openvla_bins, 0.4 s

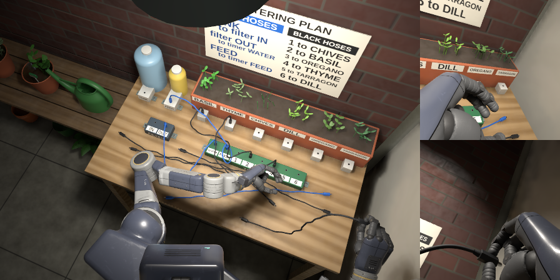R 423 214 1043, 18 -71 68, 19 -65 -73, 1, tips 17 35 106, 18 57 108, 6 45 63, -10 43 56, -22 42 51. L 226 156 1319, 79 52 32, -38 83 -40, 28, tips 15 -25 125, 23 -68 125, 6 -68 125, -10 -40 66, -21 -39 59. Base. Camera 2372, -2 -42 -91

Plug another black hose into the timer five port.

128 128 128 128 128 128 0 128 128 128 128 128 128 128 128 128 128 128 128 128 128 128 128 128 128 128 128 128 75 128 128 128 128 128 128 128 128 128 128 128 128 128 128 128 128 128 128
